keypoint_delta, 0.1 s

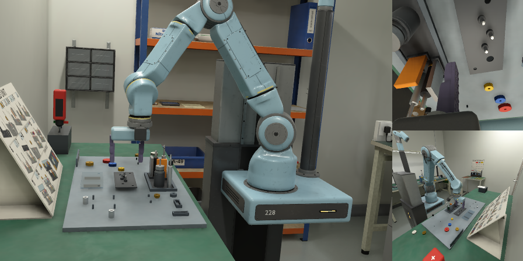R -145 300 1173, 1 100 0, -98 1 -21, 67. Base. Camera 383, 1 18 98, 100 -6 0

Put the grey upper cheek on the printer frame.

R497524497498502499498500497 B500500500
